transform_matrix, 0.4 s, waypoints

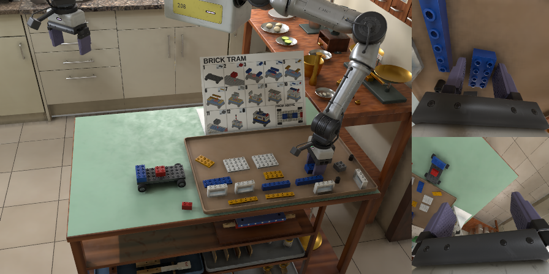R 593 -139 437, 0 0 -100, 0 -100 0, 94. L 254 577 26, 0 0 -100, -78 -63 0, 47. Base. Camera 1385 711 958, -71 -36 -61, -47 88 4
right matrix: 1.000 0.000 0.000 0.593 0.000 -1.000 -0.001 -0.139 0.000 0.001 -1.000 0.437; gripper: 0.094
left matrix: 0.631 -0.776 0.000 0.254 -0.776 -0.631 0.003 0.577 -0.002 -0.001 -1.000 0.026; gripper: 0.047
base: 0.000 0.000 0.000

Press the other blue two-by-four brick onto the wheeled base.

left matrix: 0.629 -0.778 0.000 0.254 -0.778 -0.629 0.003 0.577 -0.002 -0.001 -1.000 0.026; gripper: 0.000
